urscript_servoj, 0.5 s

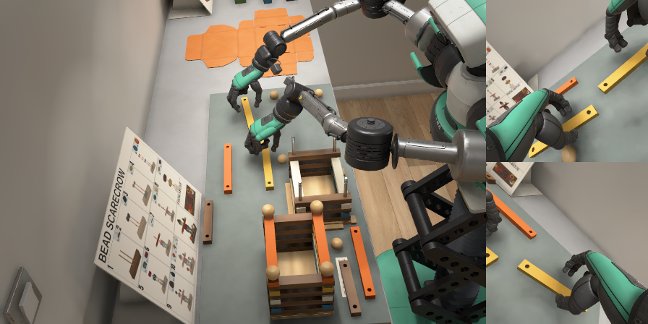R joints 118 67 -122 89 88 -40 17, 601 -370 904, 0 1 -100, 99 15 0, 44, tips 15 17 124, 24 76 125, 7 76 125, -10 40 66, -21 39 59. L joints 102 -9 -105 66 62 -69 86, 556 -174 886, 0 -2 -100, -100 0 0, 35, tips 15 -22 125, 24 -72 125, 6 -72 125, -10 -41 66, -21 -39 60. Torso joints 225. Base. Camera 553 983 1886, 5 -74 -67, -100 2 -10
servoj([2.0612, 1.1625, -2.1376, 1.5544, 1.5432, -0.6908, 0.2886]) # right
rq_move(138) # right
set_thumb([0.015, 0.017, 0.124]) # right
set_index([0.024, 0.076, 0.125]) # right
set_middle([0.007, 0.076, 0.125]) # right
set_ring([-0.010, 0.040, 0.066]) # right
set_little([-0.021, 0.039, 0.059]) # right
servoj([1.7736, -0.1651, -1.8354, 1.1520, 1.0776, -1.2099, 1.4964]) # left
rq_move(163) # left
set_thumb([0.015, -0.022, 0.125]) # left
set_index([0.024, -0.072, 0.125]) # left
set_middle([0.006, -0.072, 0.125]) # left
set_ring([-0.010, -0.041, 0.066]) # left
set_little([-0.021, -0.039, 0.060]) # left
set_torso([0.225])
set_base([0.000, 0.000, 0.0000])

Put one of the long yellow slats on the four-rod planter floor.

servoj([2.0585, 1.1606, -2.1383, 1.5522, 1.5442, -0.6883, 0.2882]) # right
rq_move(139) # right
set_middle([0.006, 0.076, 0.125]) # right
set_ring([-0.010, 0.040, 0.065]) # right
servoj([1.6868, -0.1595, -1.7840, 1.1317, 0.9791, -1.2278, 1.4791]) # left
rq_move(208) # left
set_thumb([0.015, -0.031, 0.125]) # left
set_index([0.024, -0.064, 0.125]) # left
set_middle([0.006, -0.062, 0.125]) # left
set_ring([-0.010, -0.040, 0.065]) # left
set_little([-0.021, -0.039, 0.059]) # left
set_base([0.000, 0.000, 0.0001])
